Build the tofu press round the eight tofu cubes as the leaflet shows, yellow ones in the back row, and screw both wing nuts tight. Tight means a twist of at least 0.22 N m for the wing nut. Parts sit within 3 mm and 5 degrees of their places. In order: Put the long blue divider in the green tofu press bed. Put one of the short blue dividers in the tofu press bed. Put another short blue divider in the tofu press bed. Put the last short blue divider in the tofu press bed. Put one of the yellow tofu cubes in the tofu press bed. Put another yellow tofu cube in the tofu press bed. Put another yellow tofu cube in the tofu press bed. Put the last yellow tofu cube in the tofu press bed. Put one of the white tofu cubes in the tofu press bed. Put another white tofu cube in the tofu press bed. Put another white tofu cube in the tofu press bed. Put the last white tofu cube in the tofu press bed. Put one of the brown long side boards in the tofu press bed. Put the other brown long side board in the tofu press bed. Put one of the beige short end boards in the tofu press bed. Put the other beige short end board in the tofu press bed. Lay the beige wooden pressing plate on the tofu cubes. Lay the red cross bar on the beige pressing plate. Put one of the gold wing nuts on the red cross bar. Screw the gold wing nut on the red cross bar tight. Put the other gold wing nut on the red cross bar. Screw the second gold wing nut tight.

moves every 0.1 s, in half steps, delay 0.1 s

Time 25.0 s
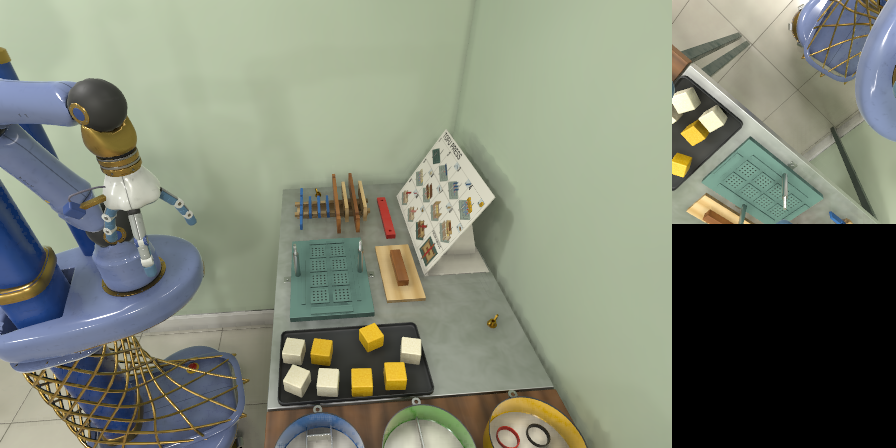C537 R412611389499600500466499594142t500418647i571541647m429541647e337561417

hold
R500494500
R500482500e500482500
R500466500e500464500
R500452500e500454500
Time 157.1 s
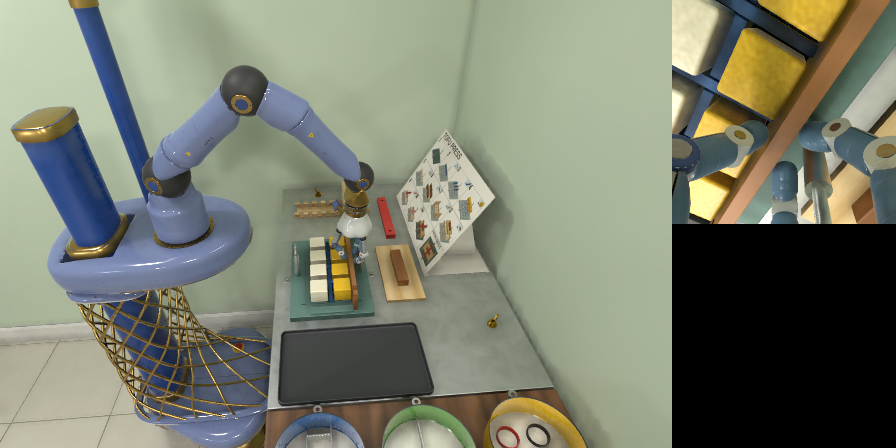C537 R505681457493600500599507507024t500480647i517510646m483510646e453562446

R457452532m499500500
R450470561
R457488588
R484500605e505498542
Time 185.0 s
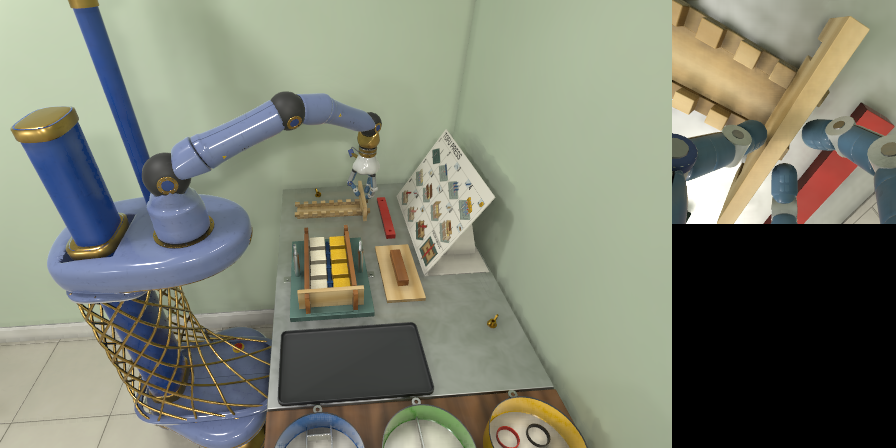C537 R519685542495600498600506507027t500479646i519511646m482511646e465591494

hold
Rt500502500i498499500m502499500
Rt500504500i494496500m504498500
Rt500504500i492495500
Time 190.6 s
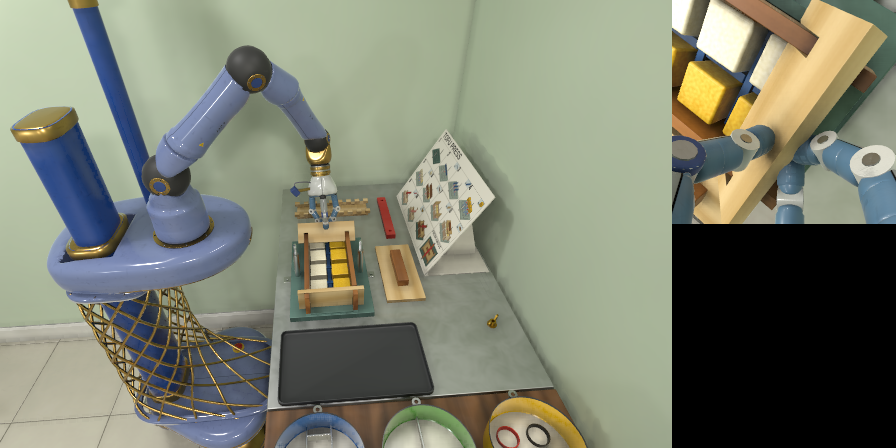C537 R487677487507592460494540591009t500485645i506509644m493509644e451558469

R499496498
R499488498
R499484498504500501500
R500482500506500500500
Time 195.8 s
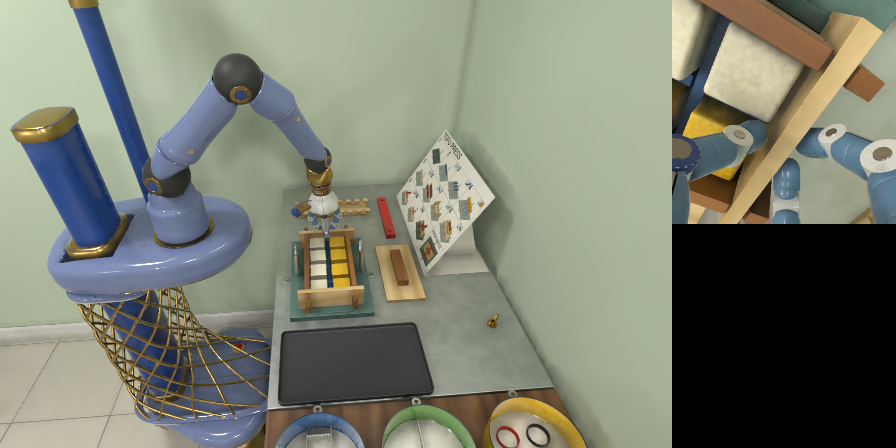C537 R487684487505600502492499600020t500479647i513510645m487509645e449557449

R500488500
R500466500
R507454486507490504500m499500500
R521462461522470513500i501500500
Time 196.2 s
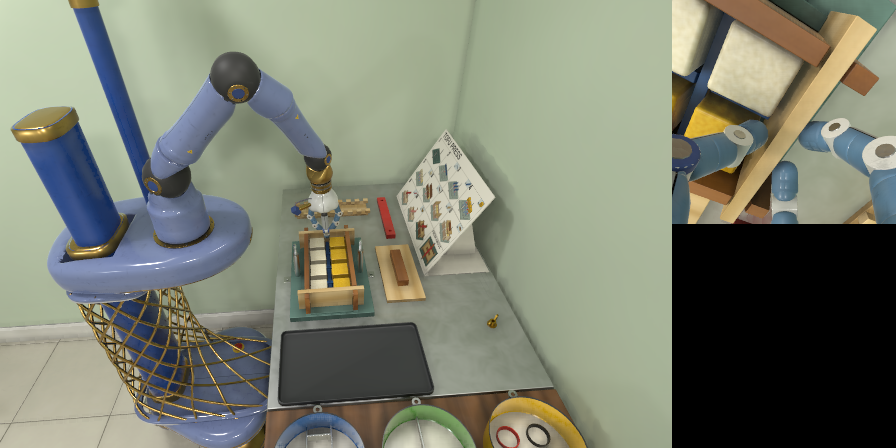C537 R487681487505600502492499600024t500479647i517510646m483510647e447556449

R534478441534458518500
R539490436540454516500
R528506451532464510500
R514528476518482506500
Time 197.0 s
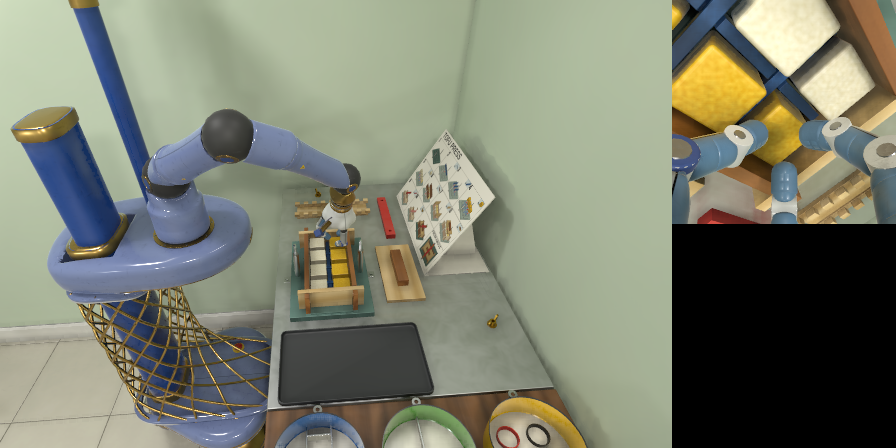C537 R493681475487595528462469587025t500479647i517510646m483510646e448573418

hold
R500504500
R500508500
R502510499
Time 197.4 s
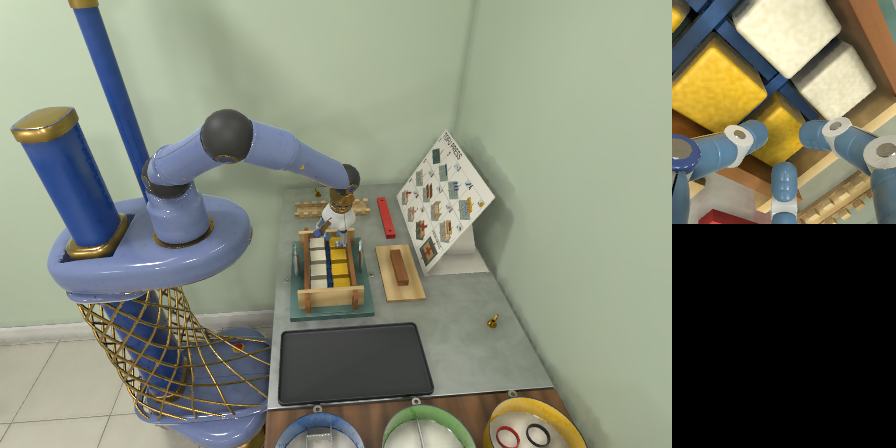C537 R493681475487595528462469587025t500479647i517510646m483510646e448573418

R502508499
R501504502
R499502504
R499500504
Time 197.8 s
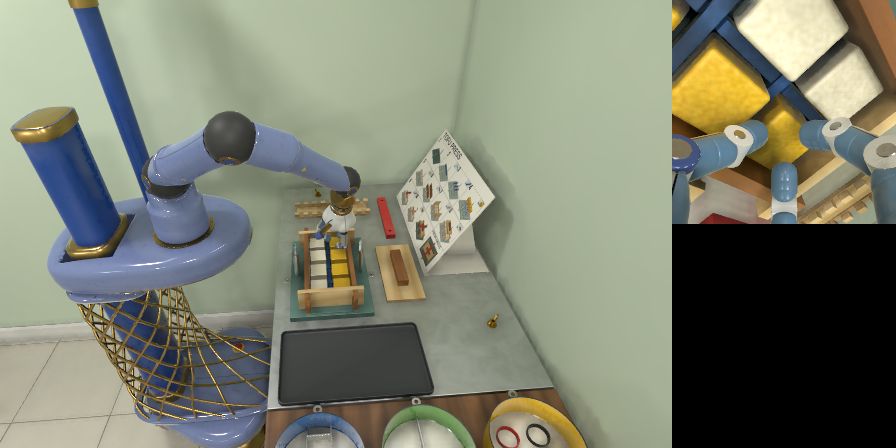C537 R494683475487595528462469587025t500479647i517510646m483510646e449574418

R499500504
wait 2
Rt500500499
hold
R500498500
R499490498500502500500
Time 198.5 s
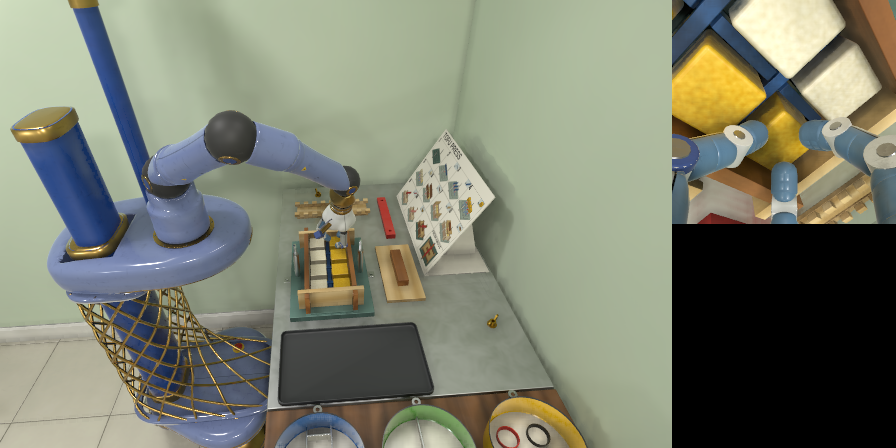C537 R493683476487595528462469587025t500479646i517510646m483510646e449574419

R498482499500504500500e488492493
R489484497500516500500
R481492497498530501500
R470498498498544501500
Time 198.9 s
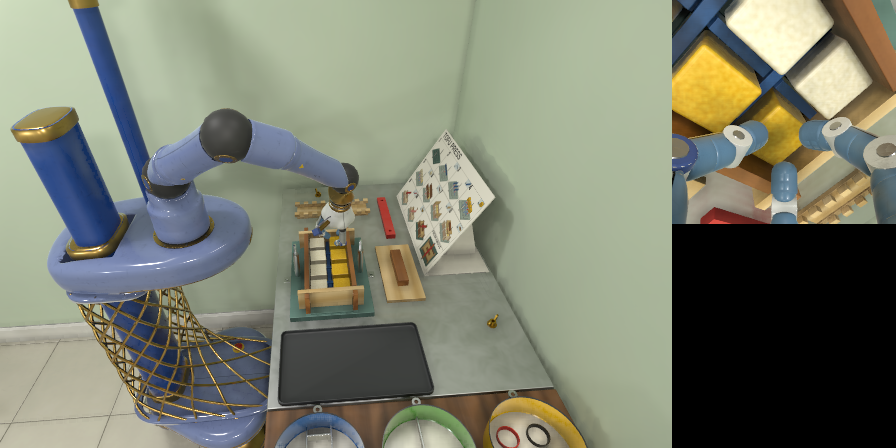C537 R493680476489595528467470589025t500479646i517510646m483510646e447572418

R464500497500554500500
R459502494502558499500
R461502494502556501500
R470500496502546501500
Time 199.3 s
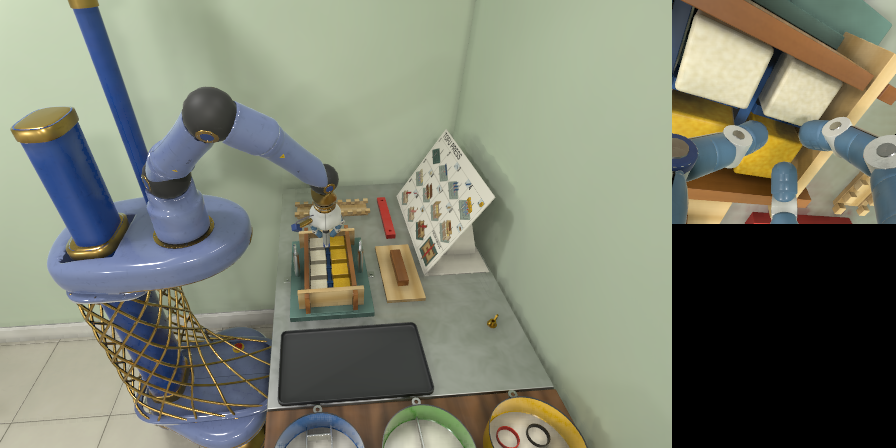C537 R486680475500595530501470595025t500479646i517510646m483510646e440563421

R479500497502532501500
R487500499502516499500
hold
R500500500500500500500
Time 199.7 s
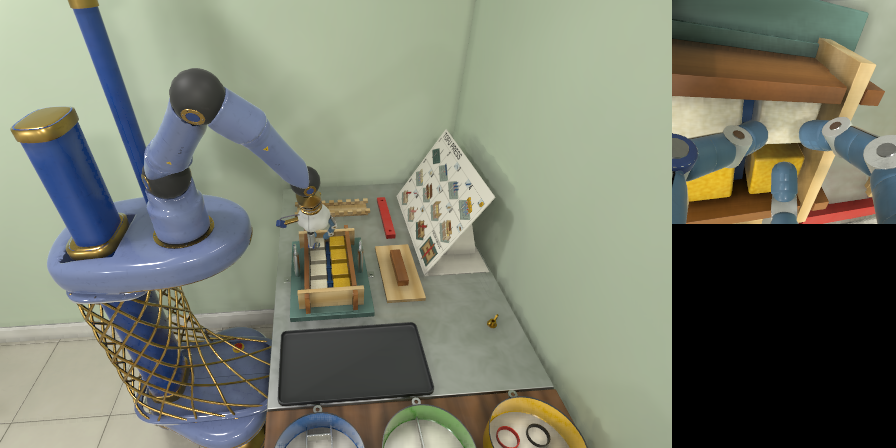C537 R481680474507595530524469592025t500479646i517510646m483510646e436557425

hold
hold
R500504500
R500508500
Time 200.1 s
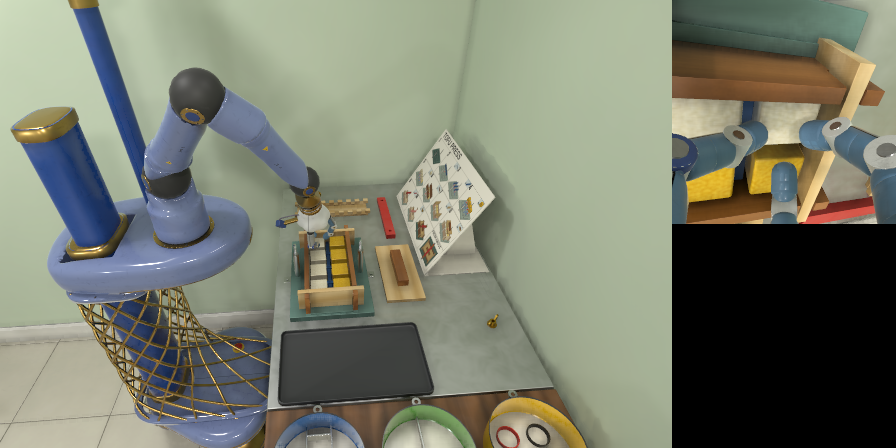C537 R481680474507595530524469592025t500479646i517510646m483510646e436557425

R502512499498500501500
R502512499
R501508502
R499502504
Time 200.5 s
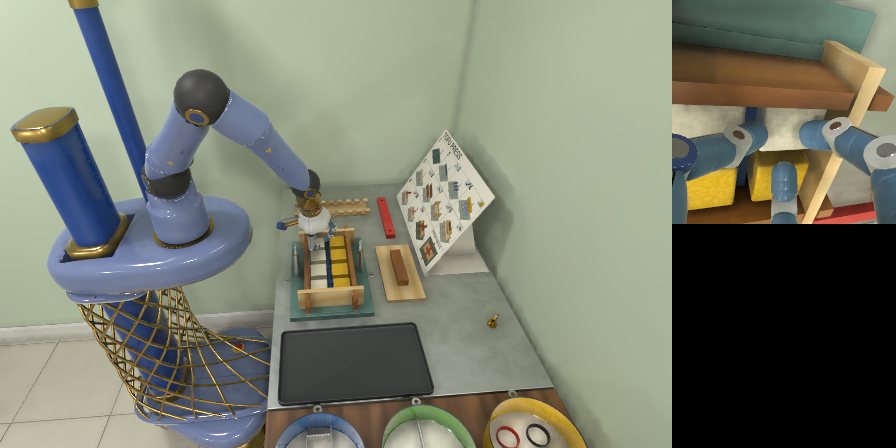C537 R481683474507595530524470592025t500479646i517510646m483510646e438558425

R499500504t500500501
R499500504
hold
hold
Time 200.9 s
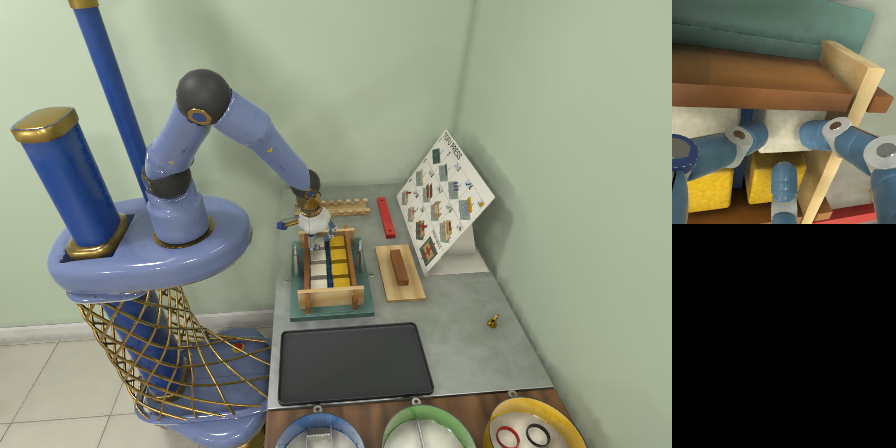C537 R481683475507595530524470592024t500480646i517510646m483510646e439558426

hold
R500480500
R500454500
R500432500
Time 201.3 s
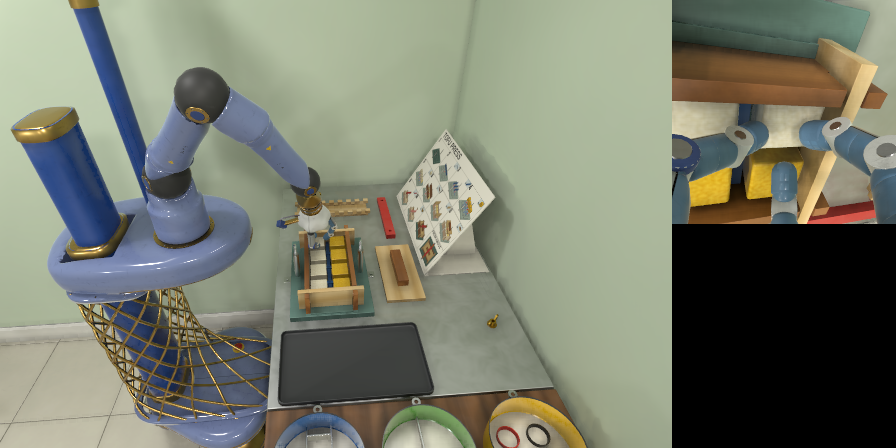C537 R481682475507595530525470592024t500480647i517510646m483510646e438557426

R504424499501502502500t500497500i502502500m498501500
R531426494498516507500t500492500i507504500m493504500
R560436486495534512500t500487500i512507500m488507500
R588460481492550517500t500487500i512507500m488507500
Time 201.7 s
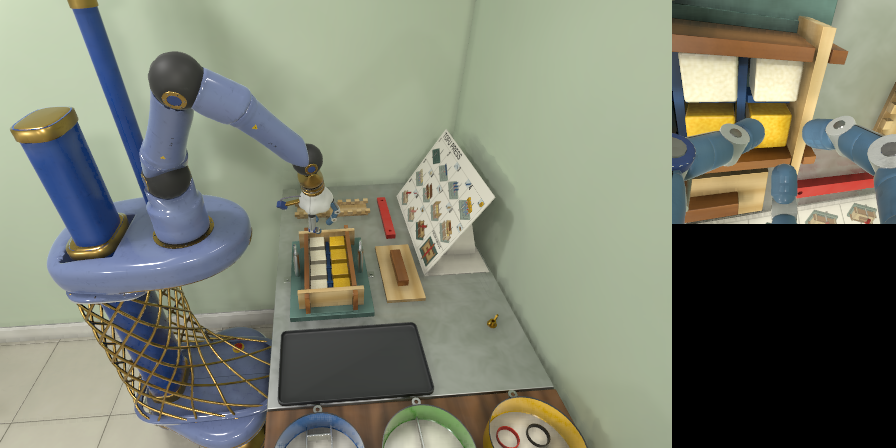C537 R484667474507596528529471591029t500477647i519511646m481511646e428551427

R605484474491560519500
R613498472488564518500
R615502472488566516500e577544531
R615502472487566514500
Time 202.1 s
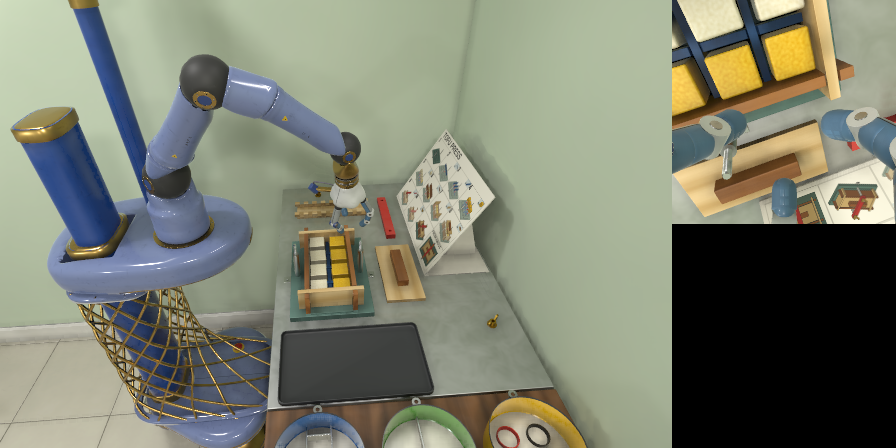C537 R507662469503598518570485570055t500464647i531518646m469518646e438554434

R615502472487566512500
R615506472484566508500
R609516473483564507500
R591544478485554504500
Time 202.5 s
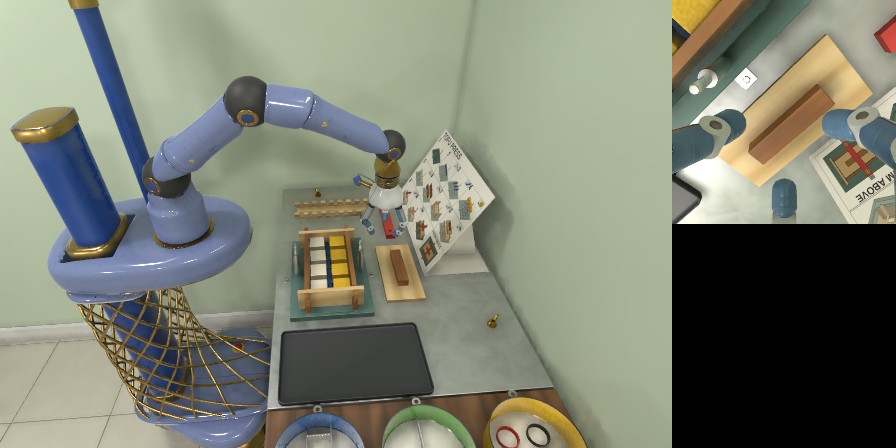C537 R527662463500600509593497536056t500464647i531518646m469518646e455566442

R568574482488540501500
R537594490494522500500
R514598496
R502584499
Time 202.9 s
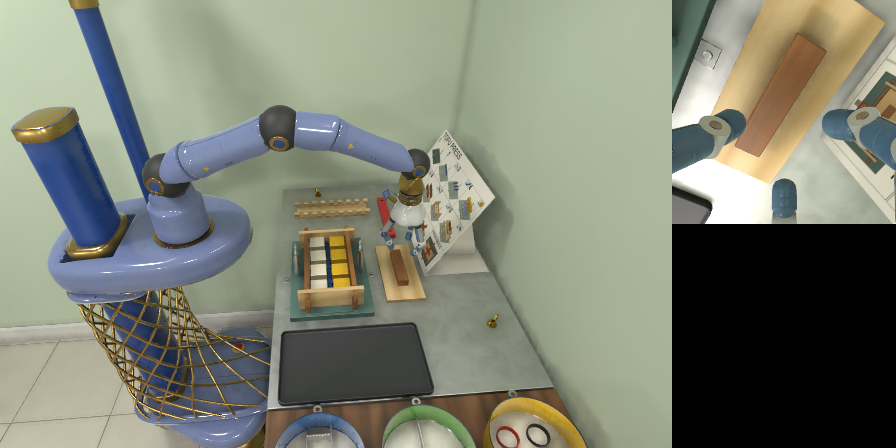C537 R542678460498600501600502507056t500464647i531518646m469518646e467583448

R499560498499500496500
R498530499
R498510501
hold
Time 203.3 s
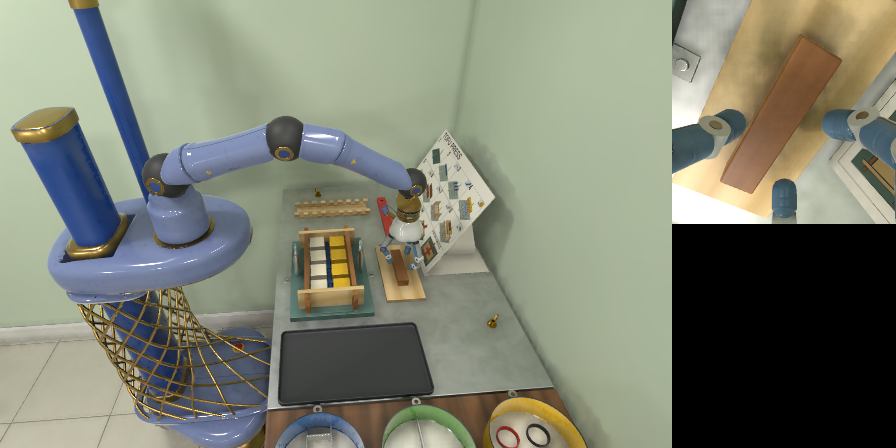C537 R542688460499600501600501507056t500464647i531518646m469518646e470589449

R500500500
R500502500
R500514500498500501500
R498528501496500501500
R498534501
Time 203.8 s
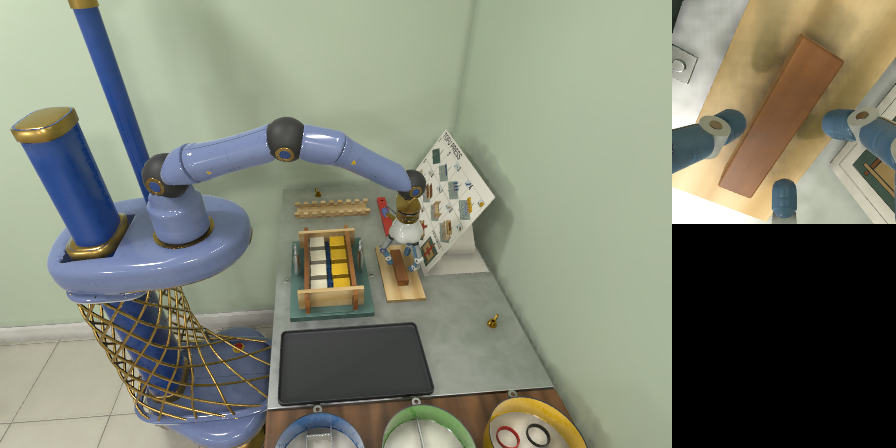C537 R542690460499600500600501507056t500464647i531518646m469518646e470590449

R500530500
R500518500
hold
hold
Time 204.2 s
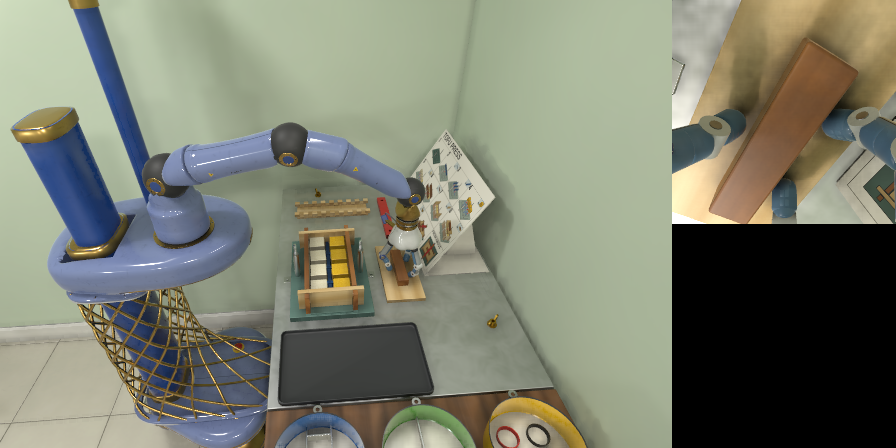C537 R542695460499600499600501507056t500464647i531518646m469518646e472593450

Rt500503500i498499500m502498500
Rt500509500i493496500m507496500
Rt500513500i490494500m510494500
Rt500512500i490494500m510494500
Rt500501499i499499499m501499499
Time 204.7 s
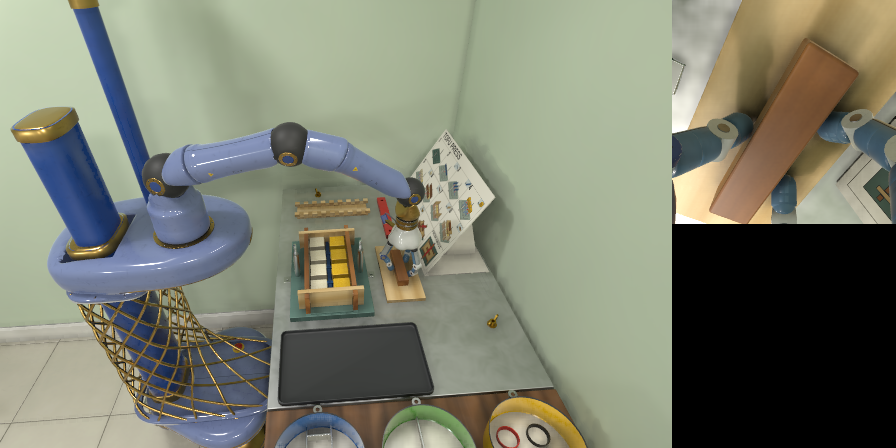C537 R542695460499600499600501507044t500471647i526515647m474515647e471593450

Rt500507496i493495496m507494496
Rt500514493i486490492m514490492
Rt500517492i484488491m517488491
Rt500519492i485488492m515487492
